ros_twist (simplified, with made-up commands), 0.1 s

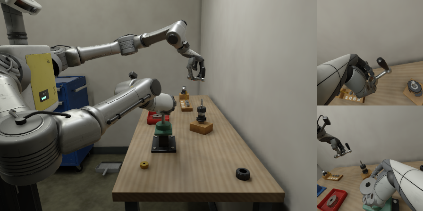R 603 -80 166, 5 81 -59, 100 -6 0, 32, tips 13 17 134, 17 83 135, 7 48 68, -12 47 60. L 799 159 251, 0 0 -100, -93 -36 0, 23, tips 15 -31 134, 26 -70 135, 6 -68 135, -11 -47 60. Camera 523 -889 413, 7 96 -28, 100 -9 -3

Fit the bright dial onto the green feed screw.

right_twist: {linear: {x: 0.001, y: -0.002, z: -0.048}, angular: {x: 0.00, y: 0.00, z: 0.00}}
right_gripper: {position: 0.017}
right_thumb: {thumb_x: 0.000, thumb_y: 0.000, thumb_z: 0.000}
right_index: {index_x: 0.000, index_y: 0.000, index_z: 0.000}
right_middle: {middle_x: 0.000, middle_y: 0.000, middle_z: 0.000}
right_ring: {ring_x: 0.000, ring_y: 0.000, ring_z: 0.000}
left_twist: {linear: {x: 0.000, y: 0.000, z: 0.000}, angular: {x: 0.00, y: 0.00, z: 0.00}}
left_gripper: {position: 0.008}
left_thumb: {thumb_x: 0.000, thumb_y: 0.000, thumb_z: 0.000}
left_index: {index_x: 0.000, index_y: 0.000, index_z: 0.000}
left_middle: {middle_x: 0.000, middle_y: 0.000, middle_z: 0.000}
left_ring: {ring_x: 0.000, ring_y: 0.000, ring_z: 0.000}
